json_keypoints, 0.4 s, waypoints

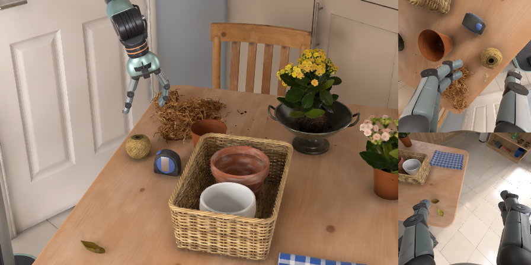R 634 -254 1166, 60 46 -66, 68 -72 12, 126, tips 0 -75 146, 12 74 147, -12 74 147. L 289 428 937, 19 20 -96, -55 -79 -28, 83, tips 0 89 139, 12 -12 147, -12 -12 147. Camera 1572 -600 1764, -64 59 -49, 68 73 -1
{"right": {"points": [562.0, -308.6, 1244.6, 584.5, -201.0, 1157.1, 683.8, -306.8, 1174.6], "thumb": [0.0, -74.9, 145.6], "index": [11.5, 73.6, 146.7], "middle": [-11.5, 73.6, 146.7]}, "left": {"points": [266.0, 404.2, 1051.9, 260.7, 387.6, 922.5, 317.2, 469.3, 950.9], "thumb": [0.0, 88.8, 138.7], "index": [11.5, -11.6, 146.9], "middle": [-11.5, -11.6, 146.9]}}

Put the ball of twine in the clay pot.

{"right": {"points": [562.0, -309.1, 1244.2, 584.6, -201.5, 1156.8, 683.9, -307.2, 1174.3]}, "left": {"points": [224.7, 368.6, 992.1, 224.5, 368.4, 861.5, 296.8, 429.6, 901.9], "thumb": [0.0, 89.8, 138.3], "index": [11.5, -11.6, 147.2], "middle": [-11.5, -11.6, 147.2]}}
